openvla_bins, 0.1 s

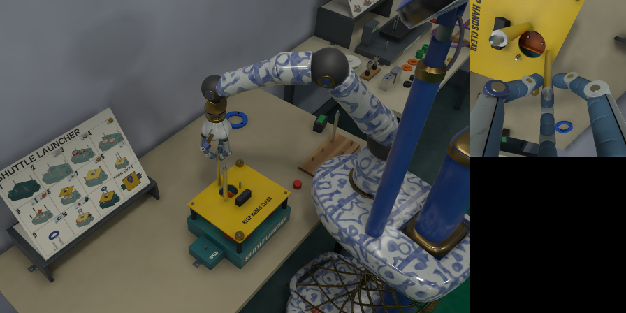R -53 -8 1428, 1 72 69, -68 -50 53, 13, tips 0 -15 146, 13 8 146, -12 6 147. Base. Camera 2022, 0 -71 -70

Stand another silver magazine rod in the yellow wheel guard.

129 118 120 128 127 127 54 128 124 128 131 130 128 124 131 128 128 128 128
